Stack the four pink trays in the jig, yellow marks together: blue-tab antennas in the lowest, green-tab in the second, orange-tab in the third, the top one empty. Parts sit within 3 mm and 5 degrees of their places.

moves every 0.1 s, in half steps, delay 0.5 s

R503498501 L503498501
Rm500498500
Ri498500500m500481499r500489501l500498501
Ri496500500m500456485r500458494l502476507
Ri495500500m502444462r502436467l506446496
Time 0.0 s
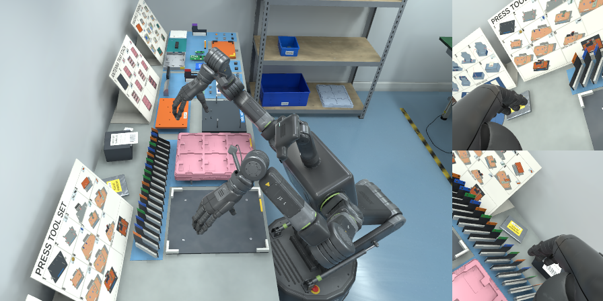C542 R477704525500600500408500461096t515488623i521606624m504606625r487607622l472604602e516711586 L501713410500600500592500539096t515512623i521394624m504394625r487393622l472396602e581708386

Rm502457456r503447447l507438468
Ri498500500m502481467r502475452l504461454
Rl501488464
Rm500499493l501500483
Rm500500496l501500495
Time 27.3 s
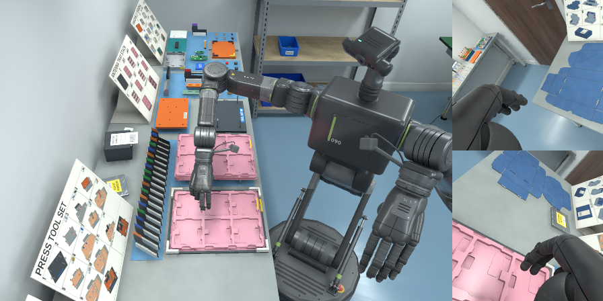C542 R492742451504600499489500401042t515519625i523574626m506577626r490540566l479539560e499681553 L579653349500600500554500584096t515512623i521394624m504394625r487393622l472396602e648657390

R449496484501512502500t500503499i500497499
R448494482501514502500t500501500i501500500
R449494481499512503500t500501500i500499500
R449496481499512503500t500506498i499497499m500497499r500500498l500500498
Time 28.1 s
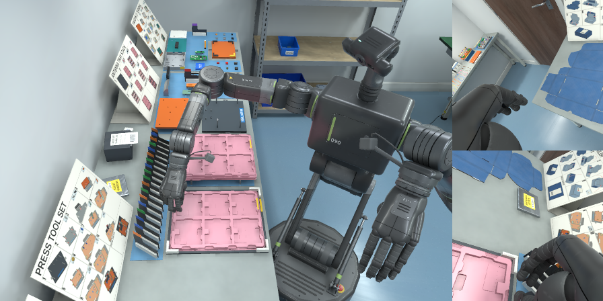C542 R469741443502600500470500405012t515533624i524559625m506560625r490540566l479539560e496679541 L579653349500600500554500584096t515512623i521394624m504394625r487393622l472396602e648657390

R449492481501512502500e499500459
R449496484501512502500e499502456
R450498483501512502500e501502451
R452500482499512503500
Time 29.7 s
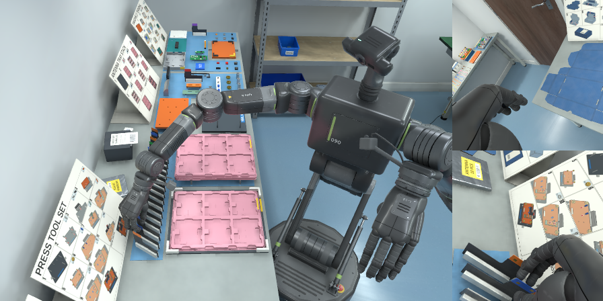C542 R437754433500600501447501415012t515533625i524560625m506560626r490540566l478539560e495686514 L579653349500600500554500584096t515512623i521394624m504394625r487393622l472396602e648656390

hold
R504496500
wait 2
Rt500504500i500497500m500497500
Rt500506500i500495500m500495500
Rt500506500i500495500m500495500
R504496502t500506500i500494500m500494500
Rt500506500i500494500m500495500
Rt500504499i499498499m500499499
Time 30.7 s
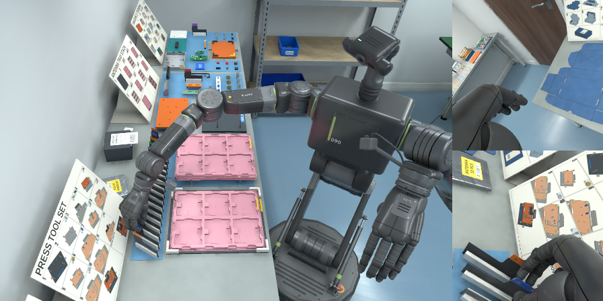C542 R437754432500600501447501415012t515533625i524560625m507560625r490540566l478539560e495686514 L579653349500600500554500584096t515512623i521394624m504394625r487393622l472396602e648656390

Rt500508497i499498499m499497498r500500499l501500499
Rt501512495i498496498m499495497r500500497l501500497
R503496501t501513495i499494498m499493497
R503486501r500500497
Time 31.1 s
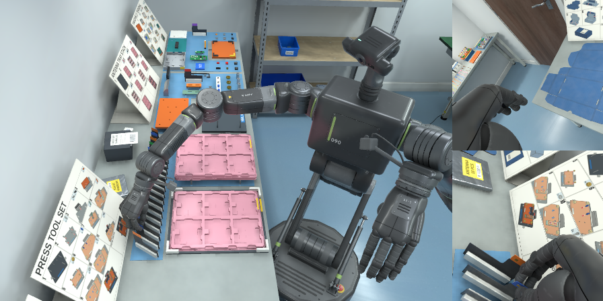C542 R437754432500600501447501415000t515539625i524554626m507554626r490540566l478539560e495686514 L580653349500600500554500584096t515512623i521394624m504394625r487393622l472396602e648656390

R504472500i499494497r500500497l501500498
R511448496l501500498
R523430491r500500497l500500498e498460508
R546434487502504496500r500500497l500500498
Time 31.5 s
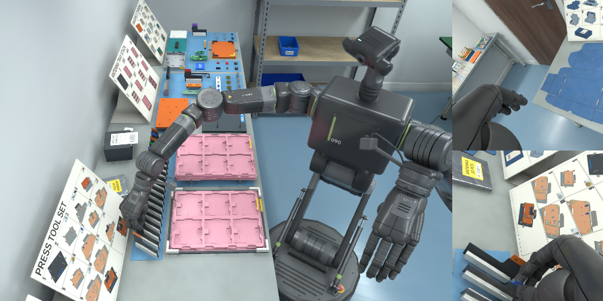C542 R437754432500600501447501415000t515542624i523554626m506554625r490540564l479539558e495686514 L579653349500600500554500584096t515512623i521394624m504394625r487393622l472396602e648656390

R572452485505510490500
R596478496511522479500r500501497l500501498
R611502510516532472500
R620514521520540467500
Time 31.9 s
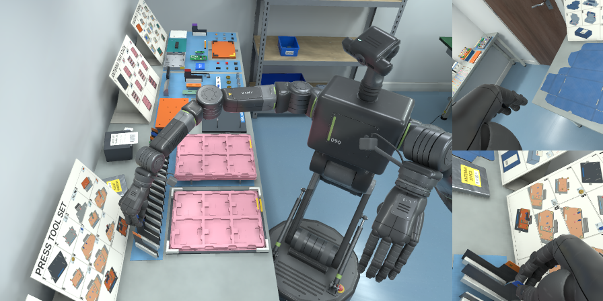C542 R438746432500600501447500415000t515542624i524553625m506553625r490540561l479539555e494683515 L579653349500600500554500584096t515512623i521394624m504394625r487393622l472396602e648656390

R624520528521544464500r499501499l500501499e502482503 Le498502501
R622522532521544462500
R622520532521544462500
R622520532523544461500r500501499l500501499
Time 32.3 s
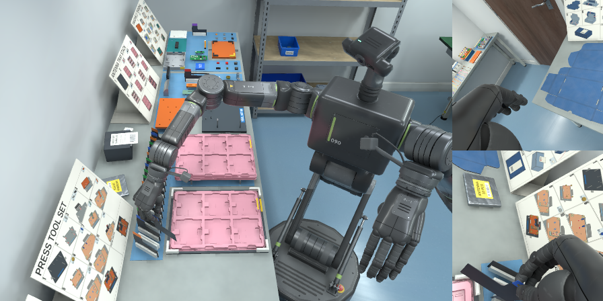C542 R455739430511599505439511422000t515542624i524553625m506553625r490540558l479540553e494675518 L580653349500600500554500584096t515512623i521394624m504394625r487393622l472396602e648657390

R622522532521542462500e501500497
R624524533521542462500
R617524532521542464500
R601530528516534469500
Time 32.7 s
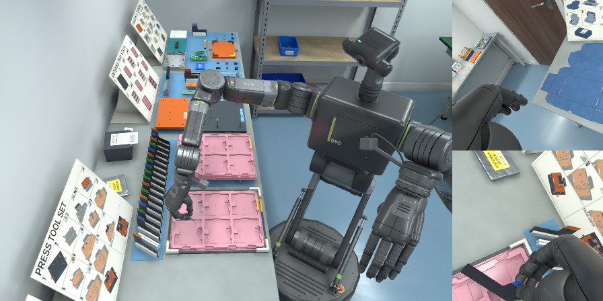C542 R482743436539591511424539448000t515542624i524553625m506553625r490541557l478541552e495671520 L580653349500600500554500584096t515512623i521394624m504394625r487393622l472396602e648657390

R578534521512524477500
R550532514508512486500
R525524506
R510512501
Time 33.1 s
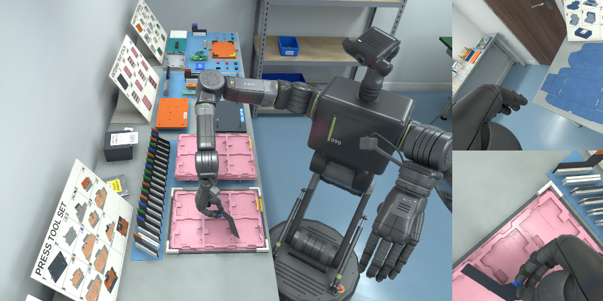C542 R508748443565576508426565480000t515542624i524553625m506553625r490542556l478542551e495671521 L579653349500600500554500584096t515512623i521394624m504394625r487393622l472396602e648657390

hold
hold
R503496501500502500500
Ri499495498m499493496r500501500
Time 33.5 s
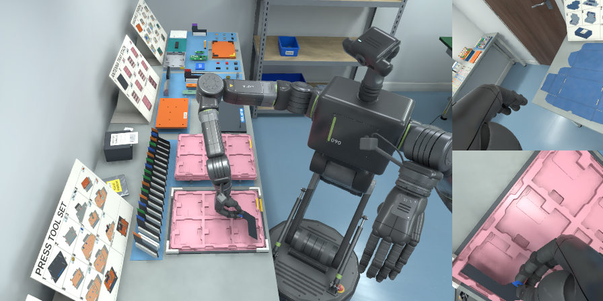C542 R523754447575566503434575496000t515542624i524553625m506553625r490542556l478542551e494675521 L580653349500600500554500584096t515512623i521394624m504394625r487393622l472396602e648657390

hold
hold
hold
R500498500
R500500500
